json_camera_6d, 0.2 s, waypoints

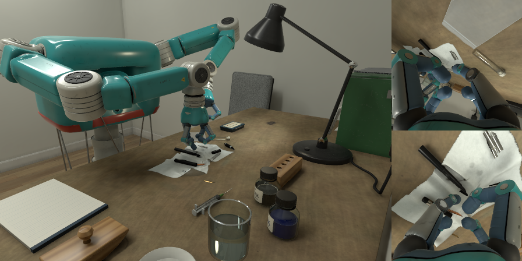R -3 48 757, 1 95 31, 87 15 -47, 7, tips 0 0 123, 19 0 91, 0 20 91, -19 0 91. L 24 -25 895, -7 95 -31, 12 32 94, 6, tips 0 0 123, 20 0 91, 0 -19 91, -19 0 91. Camera 315, -1 -95 -31
{"right": {"position": [-0.003, 0.048, 0.757], "rotation": [0.491, -0.276, 0.826, 0.871, 0.147, -0.469], "gripper": 0.007, "thumb": [0.000, 0.000, 0.123], "index": [0.019, 0.000, 0.091], "middle": [0.000, 0.020, 0.091], "ring": [-0.019, 0.000, 0.091]}, "left": {"position": [0.024, -0.025, 0.895], "rotation": [-0.990, -0.024, 0.139, 0.124, 0.319, 0.940], "gripper": 0.006, "thumb": [0.000, 0.000, 0.123], "index": [0.020, 0.000, 0.091], "middle": [0.000, -0.019, 0.091], "ring": [-0.019, 0.000, 0.091]}}

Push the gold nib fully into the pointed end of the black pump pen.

{"right": {"position": [-0.007, 0.035, 0.757], "rotation": [0.365, -0.294, 0.883, 0.931, 0.109, -0.349], "gripper": 0.007, "thumb": [0.000, 0.000, 0.123], "index": [0.019, 0.000, 0.091], "middle": [0.000, 0.020, 0.091], "ring": [-0.019, 0.000, 0.091]}, "left": {"position": [0.023, -0.030, 0.907], "rotation": [-0.967, -0.067, 0.245, 0.202, 0.381, 0.902], "gripper": 0.006, "thumb": [0.000, 0.000, 0.123], "index": [0.020, 0.000, 0.091], "middle": [0.000, -0.020, 0.091], "ring": [-0.020, 0.000, 0.091]}}
